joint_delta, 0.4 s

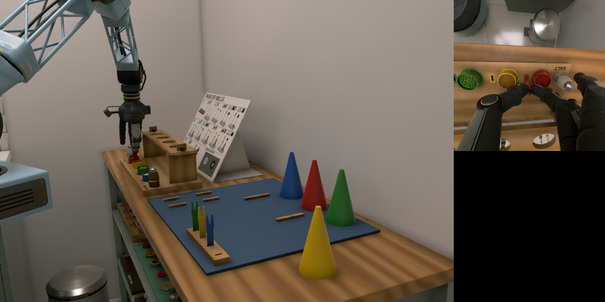R joints -2 47 31 89 -25 46 -18, 762 312 93, 5 10 -99, 51 85 12, 0, tips 0 -13 175, 30 94 176, 0 11 178, -30 94 176. Torso joints 525. Base. Camera -261 -901 411, 78 59 -22, 60 -80 -4

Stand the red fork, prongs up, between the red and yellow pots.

R500500500501500499500507t500496500i500500500m500504500r500500500 B500500500
